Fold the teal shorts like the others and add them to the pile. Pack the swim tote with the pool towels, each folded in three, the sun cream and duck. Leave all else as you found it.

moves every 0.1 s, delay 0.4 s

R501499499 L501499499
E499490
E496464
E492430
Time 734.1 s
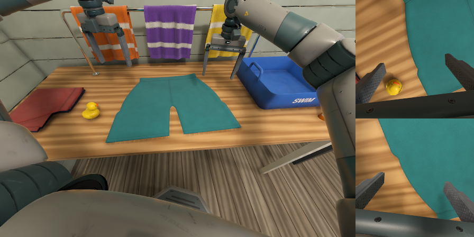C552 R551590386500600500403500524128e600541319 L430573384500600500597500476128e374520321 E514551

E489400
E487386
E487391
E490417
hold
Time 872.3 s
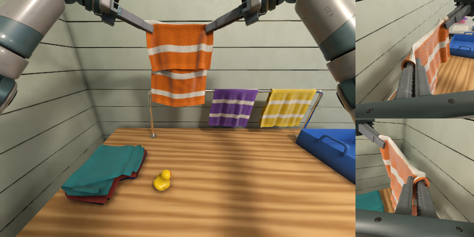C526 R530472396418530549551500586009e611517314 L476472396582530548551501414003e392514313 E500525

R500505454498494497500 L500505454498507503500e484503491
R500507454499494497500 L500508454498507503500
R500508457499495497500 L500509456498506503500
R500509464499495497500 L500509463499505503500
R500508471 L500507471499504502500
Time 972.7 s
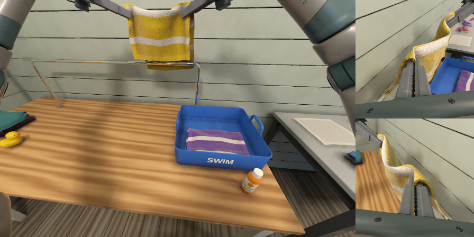C537 R506487401427533559563501578003e603517315 L454487406583533544547500412003e380522317 E506536

R508486476497497503500 L507485476497503498500
R511494473493498504500 L511494474492502497500
R517499470489498505500 L516499470488501497500e493499495
R522502466488498506500 L521502466487502497500
R527504464487498506500 L526503463487502497500
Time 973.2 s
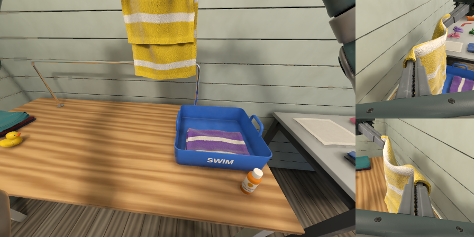C537 R508471393423531556559501581003e602511313 L455471398586531540542500409003e385515317 E506536

R530505462487498506500 L531506462486502497500
R533506462487498505500 L534507462486501497500
R534507463487499505500 L534507462486501497500
R534508464487499505500 L534506463486502497500e498500498
R533508466487499505500 L533506465486502497500
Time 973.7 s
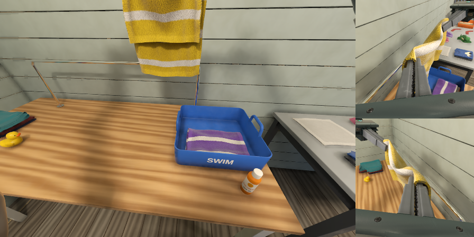C537 R516472380419533549556518581003e613513308 L462472385588533533540483410003e381515314 E506536

R532509468487499505500 L533508469487501498500
R532509471487500504500 L532509471487499498500
R533510472486501504500 L533511472487498499500
R534512473486502504500e527509478 L534512472486498499500
R535514472487503503500e527511477 L536514472487498499500
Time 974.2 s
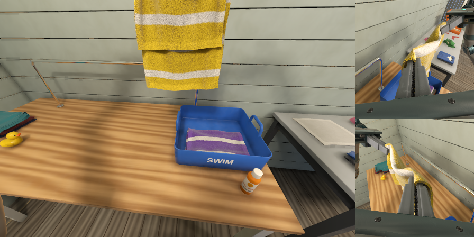C537 R530475365416535542553537576003e626518301 L476475370590536525538463415003e379516313 E506536

R537516473487503503500e527513477 L537515473487498499500e505494501
R537517473487502503500 L536517474487498499500
R536519475487502503500 L535518475486498499500
R534521476487502503500 L534521477486497499500
R532521478487502503500 L533521478486497499500
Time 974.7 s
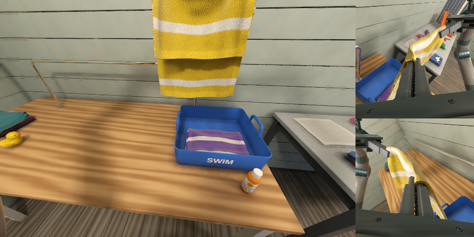C537 R544480354415538537553554566003e638523292 L491480359590539520539447425003e380514313 E506536

R530522480486502503500 L530522479487497499500
R527523481487502503500 L527523480487498499500e507497503
R523524483487502503500 L523524483487498499500
R520525486487503503500 L520525486487498499500
R517527488488503503500 L517527488488497499500
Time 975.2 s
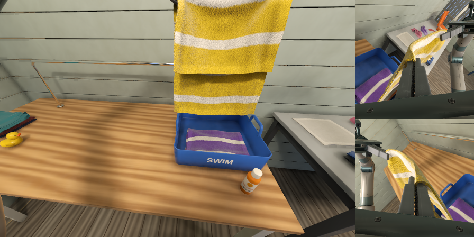C537 R559489344414540533552568553003e648531282 L506489349590541516542433439003e382512314 E506536

R514530489489504502500 L514530490489496500500
R513533490489504502500 L512533490489496500500
R512536491489504502500 L511536491489496500500
R511539492489504501500 L510540492489496500500e498505501
R509540493490504501500e512517476 L509539493490496500500e498504501
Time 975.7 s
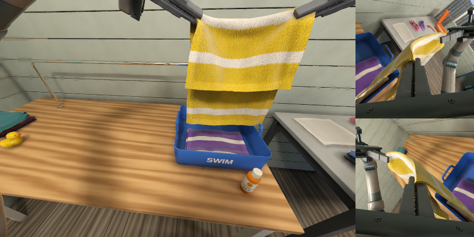C537 R569500338414542528550578537003e655539273 L516500343590542512543422454003e383512315 E506536

R505528495493503501500 L505528495493497500500e499502500
R502514496 L502514496e500503502
Le501502502
hold
hold
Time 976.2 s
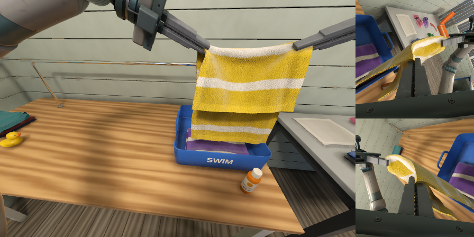C537 R574516335414544527550584521003e661547263 L521516340589544510545416469003e382514315 E506536

hold
L499498499500499500500
R498498499
hold
R498498499
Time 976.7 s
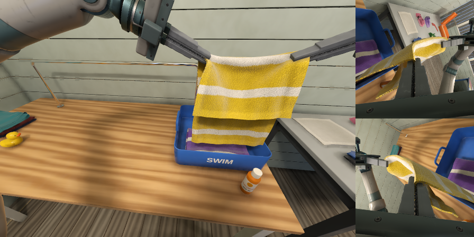C537 R574519335414544527549585520003e662547262 L522519340589544510545416471003e382514316 E506536

hold
hold
R499511498497502500500 L499512498497499500500
R500523497494503500500 L500524497494497500500
R501528497493503500500 L500529497493497500500
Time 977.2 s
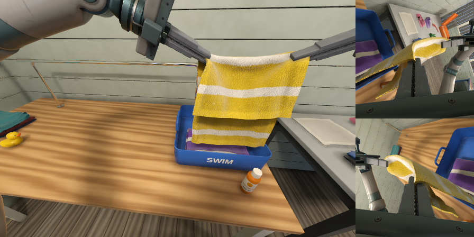C537 R574519335414544527549585520003e661547263 L522519340589545511546416471003e382514315 E506536

R501524497494502500500 L500524498494498500500
R500514498 L500514499
R499506499498501500500 L499507499
R499501499
L498499498500499500500
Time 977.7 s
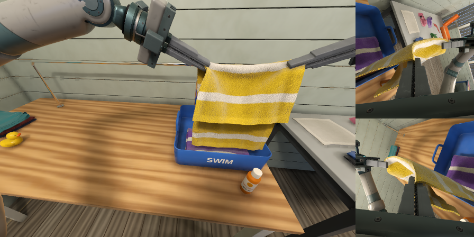C537 R575526335415545527550586513003e663550259 L522526339589545510546414477003e381516316 E506536

hold
hold
L499499499
hold
hold
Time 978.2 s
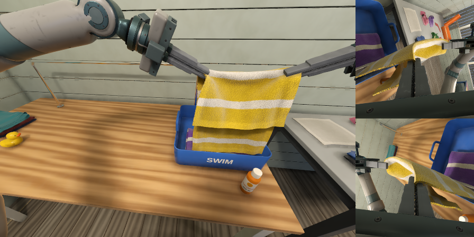C537 R575528335415546527550586511003e663551258 L522529339588545510547414479003e381517316 E506536

L498499499
L497500500
hold
hold
L499499499
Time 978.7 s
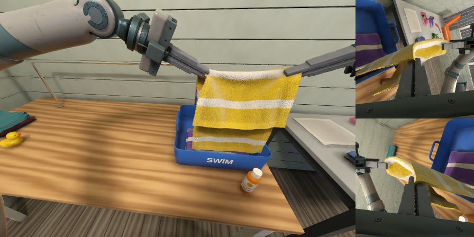C537 R575528335415546527550586511003e663551258 L522529339588546510547414479003e381517316 E506536

hold
hold
hold
hold
hold
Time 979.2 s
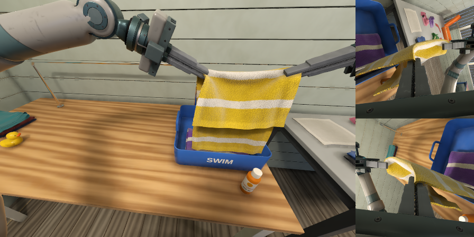C537 R575528335415546527550586511003e663551258 L522529340588546510547414479003e381517316 E506536

hold
hold
hold
hold
hold
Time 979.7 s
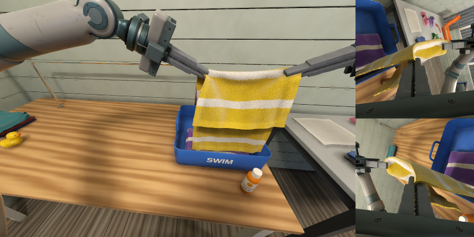C537 R575528335415546527550586511003e663551258 L522529340588546510547414479003e381517316 E506536

hold
R498502503 L498502503
R497506508500500499500 L497505507
R496513513 L495511513499500501500
R495518516500500498500 L495516516
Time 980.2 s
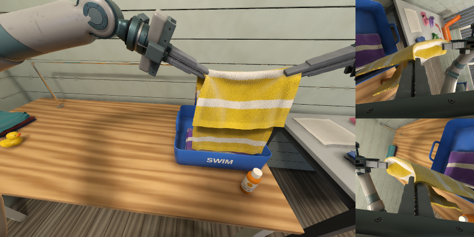C537 R575528335415546527550586511003e663551258 L522529340588546510547414479003e381517316 E506536

R496522514 L496522515500500501500
R497525512 L497525511
R498526510 L498526509e499512505
R499525510 L498526509e500512505
R500523513 L499524513500500501500
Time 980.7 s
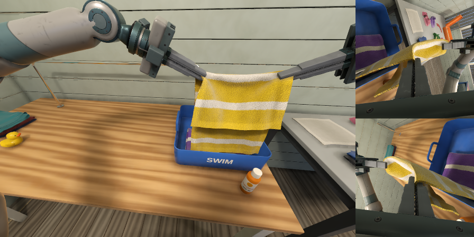C537 R574533339416547526551585511003e662552261 L521533344588546510547414480003e381521318 E506536

R501522517499501499500 L500522517
R501520520 L501520521499500501500
R502519523 L502519523499499501500
R501518523500500499500 L502518524500499501500
R502517524 L501518523500499501500
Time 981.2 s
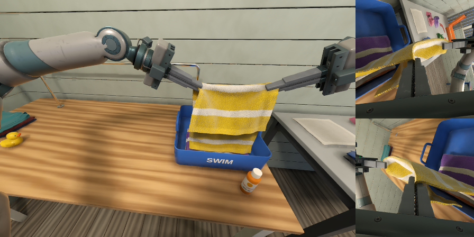C537 R574544345416547526551585511003e662556262 L520544350588547510548415479003e380527321 E506536

R501518523500500498500 L501518523500500501500
R502518523 L501518523500500502500
R502518523499501498500 L501517523e511511510
R502518522499501498500e493503517 L501517522500499502500
R502517522e493502517 L501518522500499502500
